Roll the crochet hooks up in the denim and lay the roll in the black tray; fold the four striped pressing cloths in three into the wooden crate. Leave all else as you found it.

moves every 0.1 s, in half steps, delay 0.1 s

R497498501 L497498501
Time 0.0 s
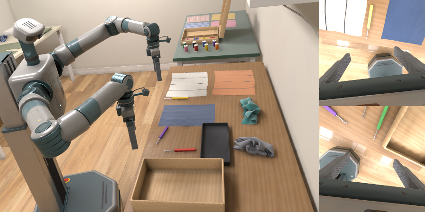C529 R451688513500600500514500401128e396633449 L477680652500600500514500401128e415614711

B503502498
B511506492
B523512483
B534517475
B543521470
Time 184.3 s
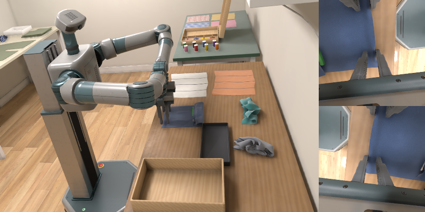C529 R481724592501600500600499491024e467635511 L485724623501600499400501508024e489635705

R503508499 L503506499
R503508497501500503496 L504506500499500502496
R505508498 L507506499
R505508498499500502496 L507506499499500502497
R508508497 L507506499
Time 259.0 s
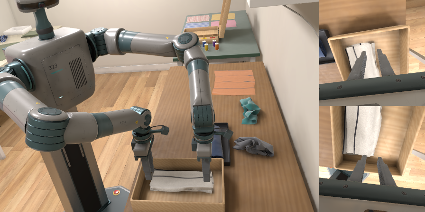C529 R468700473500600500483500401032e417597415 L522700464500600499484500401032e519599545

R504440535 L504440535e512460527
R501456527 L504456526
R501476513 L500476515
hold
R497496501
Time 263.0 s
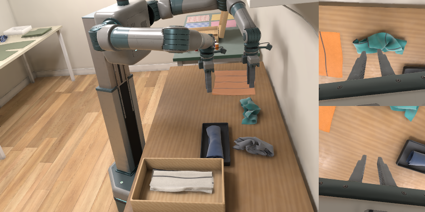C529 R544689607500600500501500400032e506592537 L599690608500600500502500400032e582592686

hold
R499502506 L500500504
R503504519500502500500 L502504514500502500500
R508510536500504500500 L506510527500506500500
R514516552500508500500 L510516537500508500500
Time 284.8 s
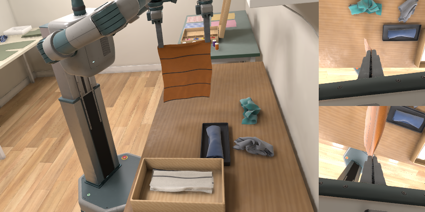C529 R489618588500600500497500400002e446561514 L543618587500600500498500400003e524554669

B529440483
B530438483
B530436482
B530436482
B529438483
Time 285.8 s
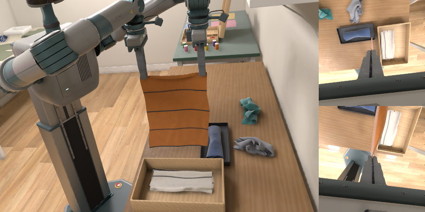C529 R472618506500600500485500401002e422560439 L526618498501600500486501401003e517554583

B515468491
B512475493
B508484495
B504492498
hold
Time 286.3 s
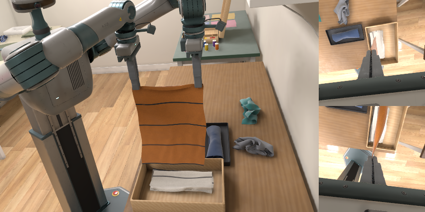C529 R467618491500600500483500401002e416560426 L521618482501600501483501401003e515554568

hold
hold
hold
hold
hold
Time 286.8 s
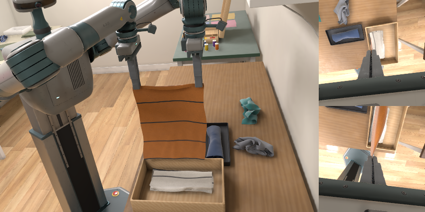C529 R468618492500600500483500401002e416560425 L522618483500600500484500401003e515554568

hold
hold
hold
hold
hold
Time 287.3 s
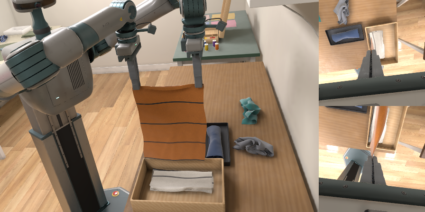C529 R468618492500600500483500401002e416560425 L522618483500600500483500401003e515554568

hold
hold
hold
hold
hold
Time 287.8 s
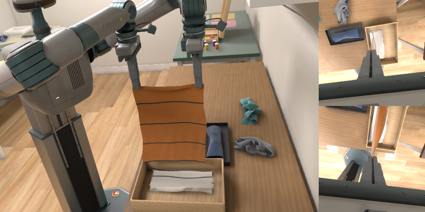C529 R468618492500600500483500401002e416560425 L522618483500600500484500401003e515554568

hold
hold
hold
hold
hold
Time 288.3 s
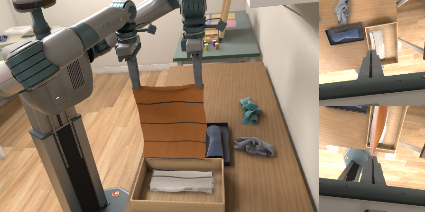C529 R468618492500600500483500401002e416560425 L522618483500600500483500401003e515554568

hold
hold
hold
hold
hold
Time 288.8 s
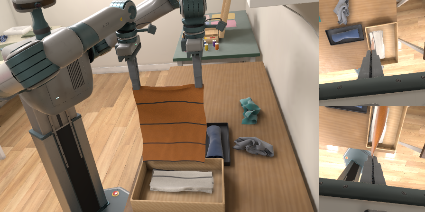C529 R468618492500600500483500401002e416560425 L522618483500600500483500401003e515554568

hold
hold
hold
hold
hold
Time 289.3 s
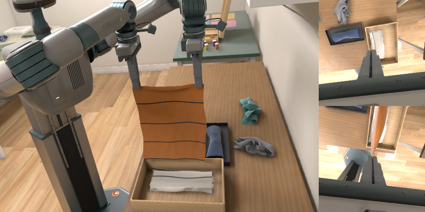C529 R468618492500600500483500401002e416560425 L522618483500600500483500401003e515554568

hold
hold
hold
hold
hold
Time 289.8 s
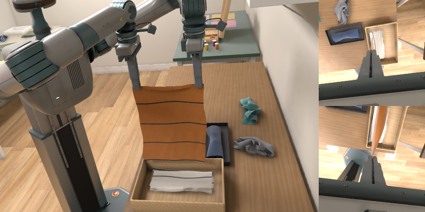C529 R468618492500600500483500401002e416560425 L522618483500600500483500401003e515554568

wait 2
R498504499 L498504499
R501510498 L501510498
R504520495 L503520497
R507528494 L506528496
R509536495 L509536495
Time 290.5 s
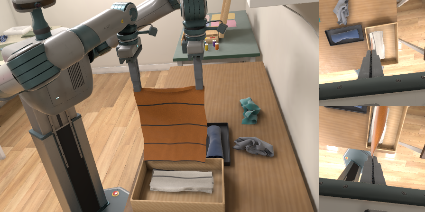C529 R469621491500600500483500401002e417563425 L523621482500600500484500401003e515556567

R509540495 L509540495
R507542494 L507540494
R502542495 L503540493
R500540491 L498538490
R496536485 L495538487
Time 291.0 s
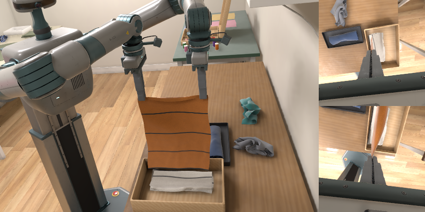C529 R471631490500600500483500401002e418569424 L525631481500600500484500401003e517561566

R495536478 L494536480e501518474
R491536472 L493534473e498518466
R489536466 L490536467e496520459
R489536465 L488536464e496522459
R490536463 L488536462e495524456
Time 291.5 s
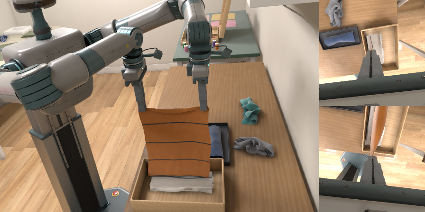C529 R470639484500600500483500401002e415574419 L524639475500600500483500401003e517565559

R489536465 L490536463e495524458
R489536465 L489536465
R490536463 L491536465
R491540461 L490540463
R489542460 L489542460
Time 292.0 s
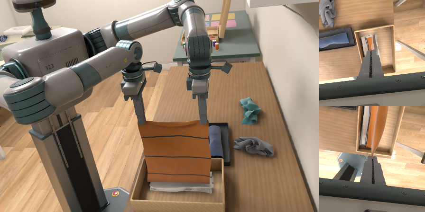C529 R469648475500600500483500401002e411580413 L523648467500600501484501401003e516570551

R490544458 L488544458
R489544456 L489544456
R488544458 L488542458
R490542458e473522477 L490540458
R488538462e476520480 L491538461
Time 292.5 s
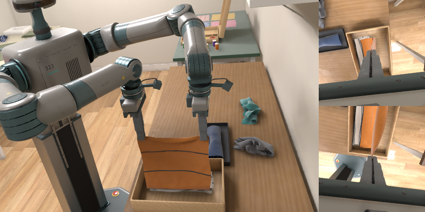C529 R467658466500600500483500401002e405587407 L521658457500600501484501401003e514577541

R492534464e478524481 L491536465
R492530470e482524486 L492530470
R494526475 L492526474
R493520482 L495518482
R497510488 L496512489
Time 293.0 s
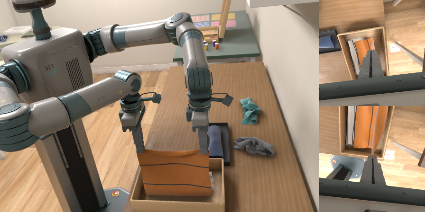C529 R466665459500600500483500401002e401591404 L520665450500600501483501401003e511582534

R498504495
R498500499 L498500499
hold
hold
hold
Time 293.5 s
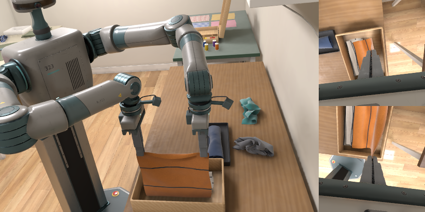C529 R465666458500600500483500401002e401591403 L519666449501600500483500401003e511583533

hold
hold
R501498503 L498498504
hold
hold
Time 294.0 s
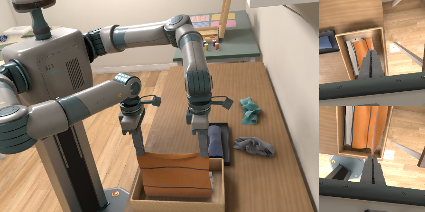C529 R466666458500600500483500401002e401591404 L519666449501600500483500401003e511583533

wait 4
R499502508 L499502508
R501506513 L501506513e502502505
R503514523 L503514523e508506512
R504518530 L504518530e512508518
R504524535 L504524535499500502500e514510522
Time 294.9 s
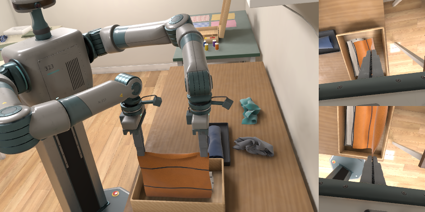C529 R466667460500600500483500401002e403593405 L520667451501600500484500401003e512582536

R504526535 L503526537e515512524
R503528537 L505526537e516516527
R503530537 L503530537
R504532539 L504532539
R505536542 L504536541
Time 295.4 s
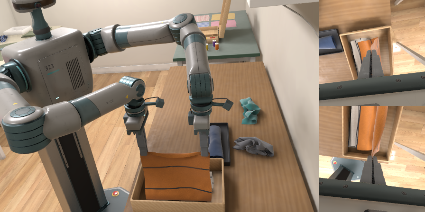C529 R467674468500600500483500401002e409597409 L521674459500600500484500401003e516585543

R506540544 L506540544
R506544544 L506544546
R506544544 L506544544
R506544544 L506542544
R505540542 L505540542e511518525
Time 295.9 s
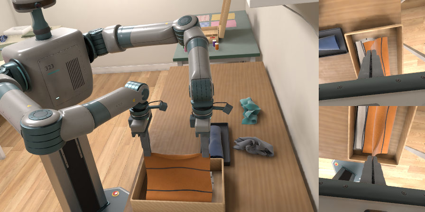C529 R469683478500600500483500401002e415604415 L523684469500600500484500401003e520589551

R504538539 L504538539
R503534532 L502532534
R503528528 L501528527
R502520521 L502520521
R500512515 L501512513
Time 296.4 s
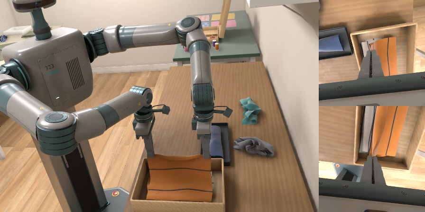C529 R471692485500600500483500401002e420609419 L524692476500600500484500401003e522592556

R499506508 L499504508
hold
hold
hold
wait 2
R496498498 L496498498
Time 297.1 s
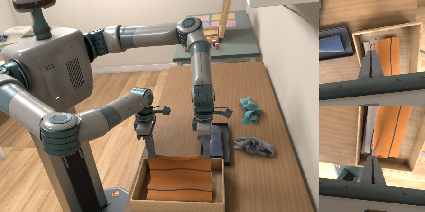C529 R471693487500600500483500401002e420610420 L524693478500600500484500401003e522592557

hold
hold
R496498498
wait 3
R496504494 L494504493
R495510487 L494510484
R494518475 L492518474
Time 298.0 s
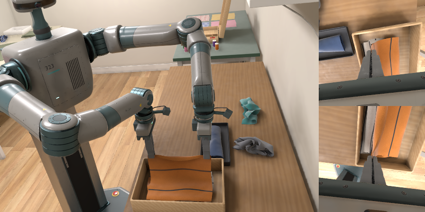C529 R471693486500600500483500401002e420610420 L524693477500600500484500401003e522593556

R492524468 L492522470
R491528465 L490526467
R490530467 L490528467
R490532467e481514485 L490532467
R491534465 L491534465
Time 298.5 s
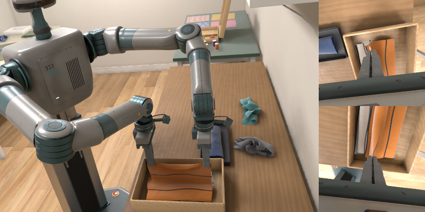C529 R469699479500600500483500401002e415614416 L523699470500600500484500401003e519599548

R490538463 L490538463
R489540460 L491540461
R489542460 L491540461e474536449
R491540461 L490540463
R490538467 L491538465
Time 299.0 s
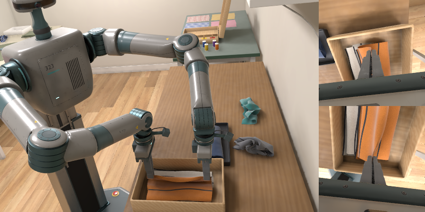C529 R468708470500600500483500401002e410618412 L522708462499600500484500401003e515606538

R492536470 L492536470
R494530473 L493530473
R495526478 L494526480
R495518482 L496518485
R496512489 L498512490
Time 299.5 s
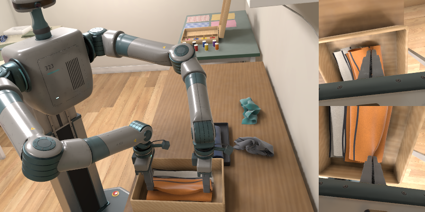C529 R467716464500600500483500401002e406622410 L520716455500600500484500401003e511612532

R498506495
hold
hold
hold
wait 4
R498496499500500500510 L498498499500500500508
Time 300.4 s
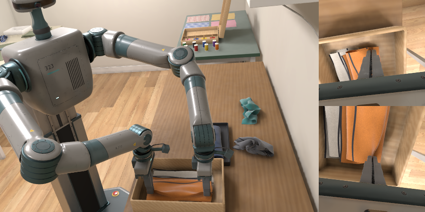C529 R467717463500600500483500401002e406623410 L520717454500600500484500401003e510613531

R498496495500500500519 L498498495500500500519
R497498488 L496498489
R497498483500500500510 L494498484500500500510
R495498482 L494496484
R495496487 L495494487
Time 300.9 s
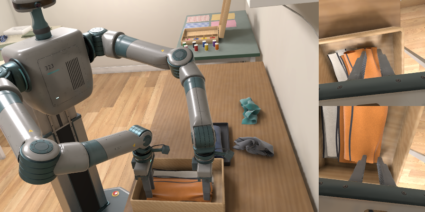C529 R466717460500600500483500401031e404622409 L520717452500600500484500401032e508614528

R495488491 L495486491
R498476495 L498476495
R499460497e501472494 L499460497
R497450501 L499448502
R500442511 L500440511e510460507
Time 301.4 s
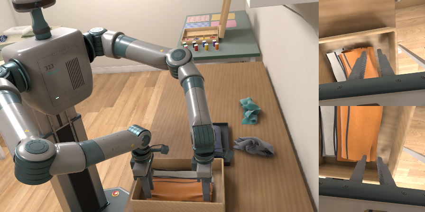C529 R466713458500600500483500401031e403618407 L520713450500600500484500401032e509611528

R501438522 L501438522
R504432539 L505432537
R508428552 L508428552
R511430560 L509428559
R511434560 L508434561
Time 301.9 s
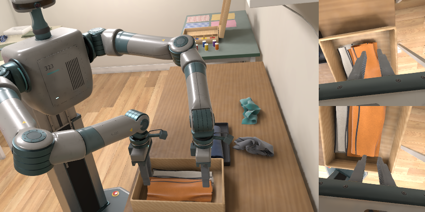C529 R467699465500600500483500401031e408610409 L521699456500600500484500401032e515599538

R506448551 L508448552
R505462537e525478518 L504462539
R502480521500500500500e515484511 L501478522e504484511
Le499492497
R497496503
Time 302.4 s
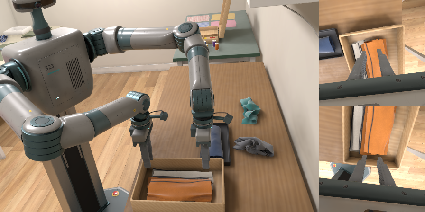C529 R469690474500600500483500401031e413605412 L522690465500600500484500401032e518592546

hold
hold
hold
B501509497
B504523491
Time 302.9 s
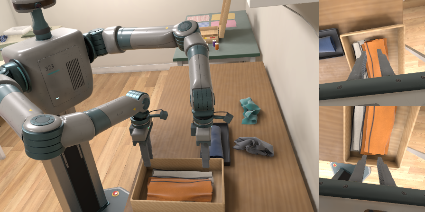C529 R469689474500600500483500401031e413605413 L523689465500600500483500401032e519592546

B506538486
B508549483
B509554481
B509553481
B507546484
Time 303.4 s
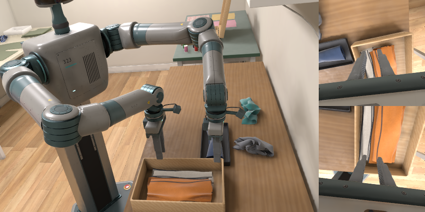C529 R484689485500600500477500403031e424605427 L537690473499600500477500403032e538592553

B505534487
B503517493
hold
L493496497501500498500
hold
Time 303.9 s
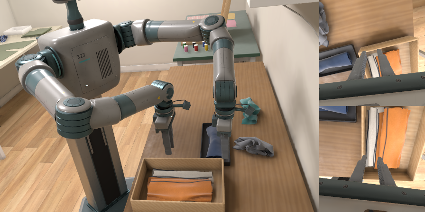C529 R488689488500600500475500403031e427605431 L541689474500600500475500403032e544592554

hold
hold
hold
hold
R496498498
